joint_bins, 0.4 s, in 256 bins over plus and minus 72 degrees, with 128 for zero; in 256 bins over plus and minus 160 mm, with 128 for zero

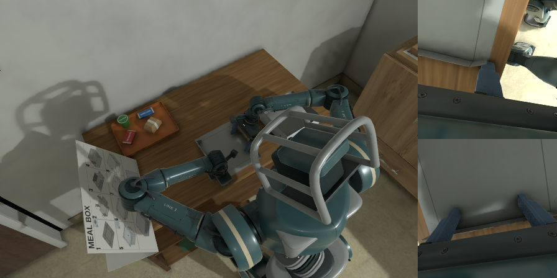R joints 79 41 -89 104 -89 67 -29, 445 -76 15, 0 38 -92, 100 0 0, 100. L joints 99 38 -111 132 -99 69 5, 320 96 16, 6 -10 -99, -100 -2 -6, 0. Torso joints 298. Base. Camera -115 317 1075, 51 -22 -83, -50 -86 -8

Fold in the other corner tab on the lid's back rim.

128 128 128 128 128 128 128 233 131 107 125 123 117 139 147 0 130 128 128 128
